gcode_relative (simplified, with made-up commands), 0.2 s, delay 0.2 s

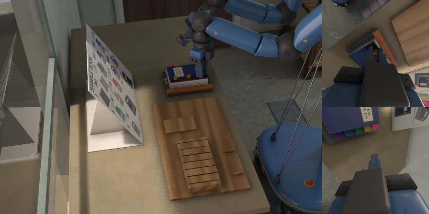R 603 -168 109, 64 6 -76, 77 0 64, 0. L 565 9 74, 0 0 -100, 67 74 0, 17. Base. Camera 877 1413 1109, -8 -76 -64, -99 14 -5

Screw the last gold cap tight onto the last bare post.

T2 G91 G1 X0.0 Y0.0 Z0.0 A0.0 B-0.1 C-25.5 S0.0
